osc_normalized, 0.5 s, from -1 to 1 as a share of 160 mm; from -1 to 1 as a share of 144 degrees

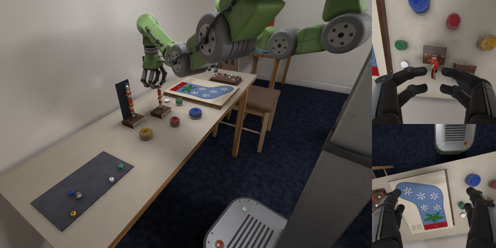R 451 -248 206, 0 0 -100, 0 100 0, 126, tips 18 -74 147, 18 74 147, -18 74 147, -18 -74 147. L 621 37 142, 0 0 -100, -26 97 0, 24, tips 18 20 131, 18 -20 131, -18 -20 131, -18 20 130. Base. Camera -62 567 495, 57 -61 -55, -74 -67 -2

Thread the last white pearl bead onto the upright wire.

[0.000, 0.000, 0.000, 0.000, 0.000, 0.000, -1.00, 0.000, 0.000, 0.000, 0.000, 0.000, 0.000, 0.000, 0.000, 0.000, 0.000, 0.000, 0.000, -0.035, 0.037, 0.220, 0.000, 0.000, -0.069, 0.62, 0.000, 0.000, 0.000, 0.000, 0.000, 0.000, 0.000, 0.000, 0.000, 0.000, 0.000, 0.000, 0.000, 0.000, 0.000]
